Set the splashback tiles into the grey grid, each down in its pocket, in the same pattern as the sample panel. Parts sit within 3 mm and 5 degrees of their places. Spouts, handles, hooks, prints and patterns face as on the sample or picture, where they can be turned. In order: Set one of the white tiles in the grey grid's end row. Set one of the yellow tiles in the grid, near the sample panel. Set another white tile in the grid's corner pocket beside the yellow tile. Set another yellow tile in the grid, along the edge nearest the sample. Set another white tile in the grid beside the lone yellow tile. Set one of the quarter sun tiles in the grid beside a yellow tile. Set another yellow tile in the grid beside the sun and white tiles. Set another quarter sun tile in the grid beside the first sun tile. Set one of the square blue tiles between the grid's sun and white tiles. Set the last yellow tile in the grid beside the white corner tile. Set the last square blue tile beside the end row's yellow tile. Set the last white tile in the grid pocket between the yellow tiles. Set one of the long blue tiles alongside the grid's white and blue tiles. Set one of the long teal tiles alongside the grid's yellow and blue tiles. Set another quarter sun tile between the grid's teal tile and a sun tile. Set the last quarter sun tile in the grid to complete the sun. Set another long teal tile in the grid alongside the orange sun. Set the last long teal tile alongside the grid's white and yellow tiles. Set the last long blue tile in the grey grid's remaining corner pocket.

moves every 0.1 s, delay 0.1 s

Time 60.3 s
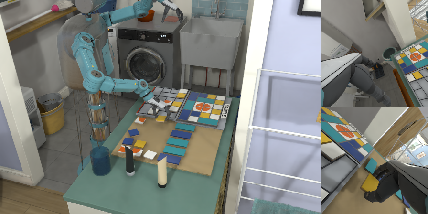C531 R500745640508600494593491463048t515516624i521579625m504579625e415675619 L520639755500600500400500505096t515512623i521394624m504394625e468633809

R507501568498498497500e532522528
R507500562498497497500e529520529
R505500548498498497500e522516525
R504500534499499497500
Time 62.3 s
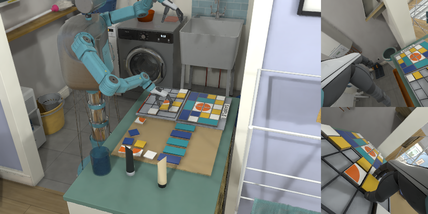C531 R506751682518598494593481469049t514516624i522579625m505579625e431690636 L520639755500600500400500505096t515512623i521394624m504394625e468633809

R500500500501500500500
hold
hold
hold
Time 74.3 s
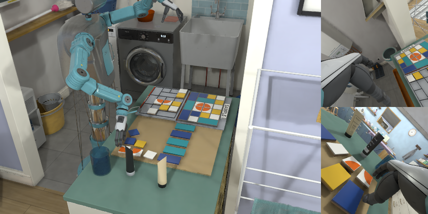C531 R447751592496598480480480404063t515507624i521586625m504586626e395667612 L520639755500600500400500505096t515512623i521394624m504394625e468634809

R500497500
hold
hold
hold
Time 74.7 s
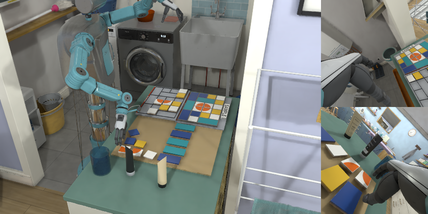C531 R446749592496598480480480404063t515507624i521586625m504586626e395666612 L520639755500600500400500505096t515512623i521394624m504394625e468634809

R506501504503500500500
R512502509507500499500
R521504516510500498500
R526505520511500498500
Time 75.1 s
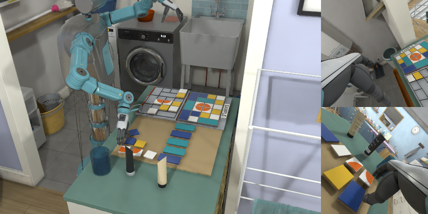C531 R449749593497599485480484403063t515507624i521586625m504586626e396666612 L520638755500600500400500505096t515512623i521394624m504394625e468634809

R523504518510500498500
R515502512508500498500
R507502506e505499501
R502503502502500500500
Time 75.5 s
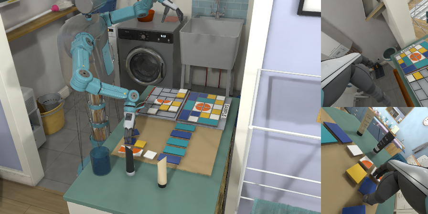C531 R458751601500600499480499402063t515507624i521586625m504586626e399670614 L520639755500600500400500505096t515512623i521394624m504394625e468634809

R501503500
hold
hold
hold
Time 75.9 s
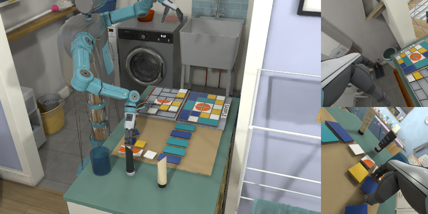C531 R459752601500600500480500402063t515507624i521586625m504586626e401670614 L520639755500600500400500505096t515512623i521394624m504394625e468633809

R499506500
R499512500
R499512500
R499507500
R500503500
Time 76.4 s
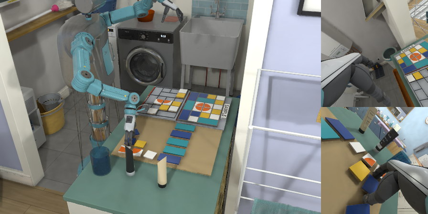C531 R458756601500600500480500402063t515507624i521586625m504586626e401671614 L520639755500600500400500505096t515512623i521394624m504394625e468633809

hold
Rm500500499
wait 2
Rt500506500i500495500m500494500
Rt500512500i500489500m500489500
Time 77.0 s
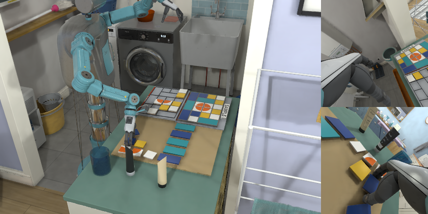C531 R458756601500600500480500402064t515507624i521586625m504586625e401672615 L520639755500600500400500505096t515512623i521394624m504394625e468633809

Ri500489500m500489500
Rt501503500i500498500m500499500
Rt501509499i500497499m500500499
Rt501515498i500493499m500498499
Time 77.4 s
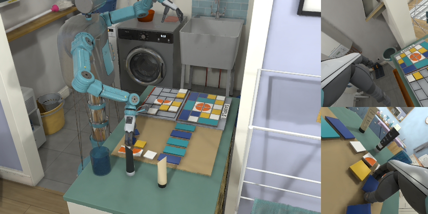C531 R458756601500600500480500402050t515513625i521578626m504578625e401672615 L520639755500600500400500505096t515512623i521394624m504394625e468633809

R500496500t501515498m500496499
R500489500t501516498i500489499m500493499
R502483505500497500500i500488499
R504480512499491500500m500493499
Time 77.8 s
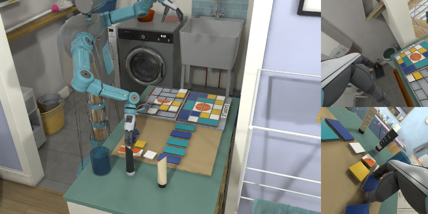C531 R458753601500600500480500402049t515515624i521579625m504579625e401671614 L520639755500600500400500505096t515512623i521394624m504394625e468633809

R509481524498485501500i499489498
R513484536497479501500
R517489547497476501500
R520495554497475500500
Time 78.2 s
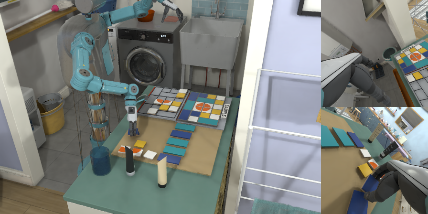C531 R462747610499600497499497400049t515515625i521578625m504578625e400669614 L520638755500600500400500505096t515512623i521394624m504394625e468633809

R522499558497475500500
R522500559497474500500
R521500559497474500500e522520513
R521501558497475499500e524519515
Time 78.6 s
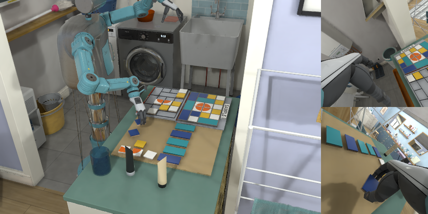C531 R471745633501600493535493407049t515515625i521578625m504578625e407677617 L520639755500600500400500505096t515512623i521394624m504394625e468633809

R521500558497475498500e524519517
R521500558497475498500e524518519
R521500558498475498500
R521500558498475498500t500517497
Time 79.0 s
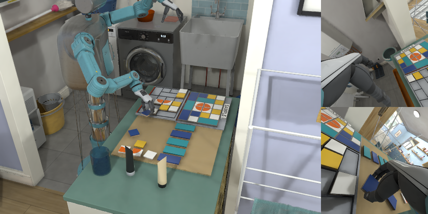C531 R482745660507599488569487429049t515515625i521578625m504578625e417685624 L520638755500600500400500505096t515512623i521394624m504394625e468633809

R519500555498475498500
R517500549498476498500
R514500538499479498500e514502512
R510500527499484498500
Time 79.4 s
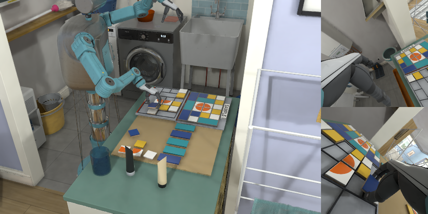C531 R490746682513598489589483458049t515515624i521578625m504578625e426691633 L520639755500600500400500505096t515512623i521394624m504394625e468633809

R505502515500490499500
R502505507
R500506501500499500500
R500505500
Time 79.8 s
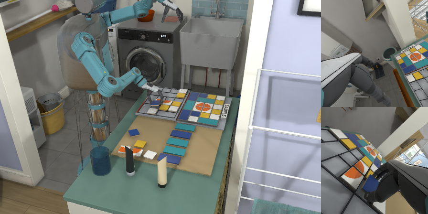C531 R492747687516598490593482469049t514515624i521578625m504578625e429691635 L520639755500600500400500505096t515512623i521394624m504394625e468633809

R500503499
hold
hold
hold
R500503500
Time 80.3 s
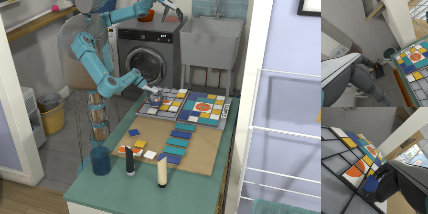C531 R492748687516598490593482469049t514515624i521578625m504578625e428691635 L520639755500600500400500505096t515512623i521394624m504394625e468633809

R500507500
R500508501500500501500
R500507501501500501500
R499505502503500500500
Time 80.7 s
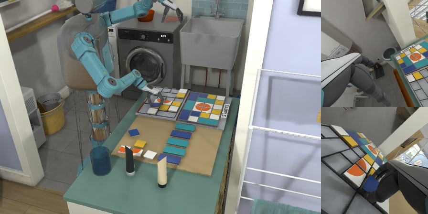C531 R492750687515598490593482469049t514515624i521578625m504578625e428692636 L520639755500600500400500505096t515512623i521394624m504394625e468633809

R498503501504500499500
R498501500503500499500
hold
hold
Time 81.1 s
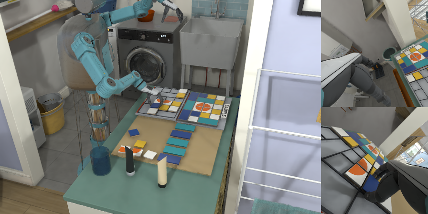C531 R492751688517598494593482468049t514515624i521578625m504578625e427693635 L520638755500600500400500505096t515512623i521394624m504394625e468633809

Rt501513498i500492499m500495499
Rt500504500i500497500m500498500
R501500500t500499500i500501500m500501500
R501500500501500501500t500499500i500502500
R501499500t500499500i500502500m500502500
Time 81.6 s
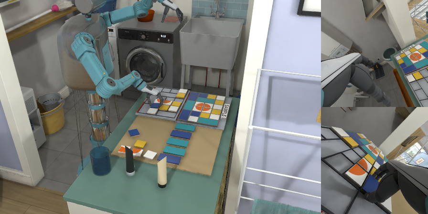C531 R492751688517598494593482468051t514513624i521578625m504579625e427693635 L520638755500600500400500505096t515512623i521394624m504394625e468633809

R500497500500500501500t500498500i500503500m500503500
R500491500t501495500i500506500m500506500
R500486499t501491500i500509500m500509500
R499489491500500501500t501493500
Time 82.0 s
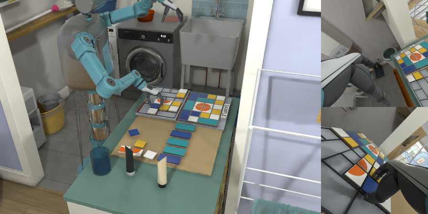C531 R492750688515599495593484468057t514511624i521582625m504583625e427692635 L520639755500600500400500505096t515512623i521394624m504394625e468633809

R496496481501500502500e492487485
R494500467501500502500e483481477
R491500455501500502500e475477472
R489500445501501503500e468473469
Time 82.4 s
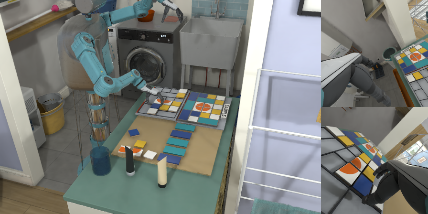C531 R490747680513599495594486468071t515504624i521589625m504590625e423687629 L520639755500600500400500505096t515512623i521394624m504394625e468633809

R487500440501501503500e464470471
R487500438501500503500e463467474
R487500437
R488500437501501502500
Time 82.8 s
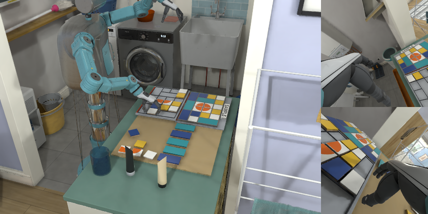C531 R485747657510599497594490468071t515504624i521589625m504590625e409675617 L520638755500600500400500505096t515512623i521394624m504394625e468633809

R488500437501501503500
R487500437501500503500
R487500437501500503500
R487500438501501503500
